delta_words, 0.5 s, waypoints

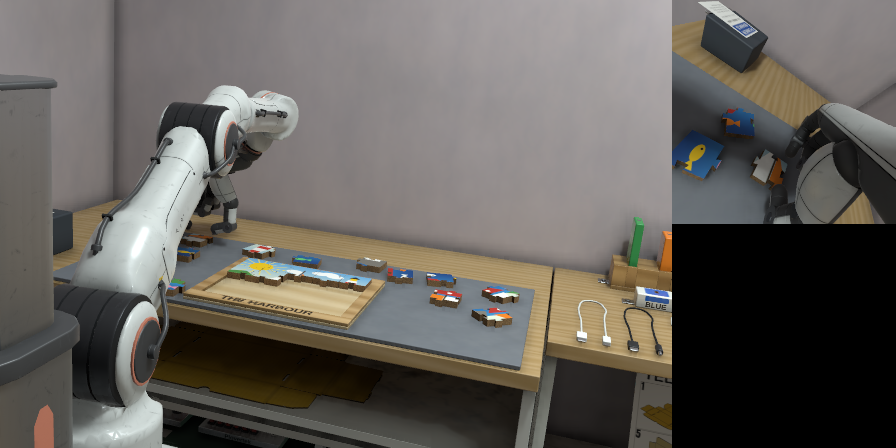R -247 405 1496, -1 100 1, -92 -2 39, 28, tips 23 33 155, 24 101 157, 9 62 106, -14 57 94, -31 55 85. Base. Camera 434, 2 24 97, 100 -8 0

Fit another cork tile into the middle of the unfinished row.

R down 13 away 1 tipaway 0 close 4t501505500i500498500m500500500r499500499l501500499 B500500500
